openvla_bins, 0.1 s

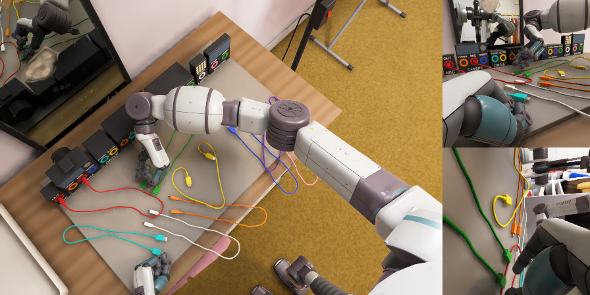R -257 105 1064, -50 75 43, 75 62 -23, 13, tips 21 35 153, 23 81 155, 9 54 93. L -188 372 1037, 30 -22 93, 54 84 2, 0, tips 48 -79 126, 30 -53 80, 8 -50 80. Base. Camera 1095, 0 -31 -95

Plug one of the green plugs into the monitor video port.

127 130 132 128 128 128 28 128 128 128 128 128 128 128 128 128 128 128 128 128 128 128 0 128 128 128 128 128 128 128 128 128 128 128 128
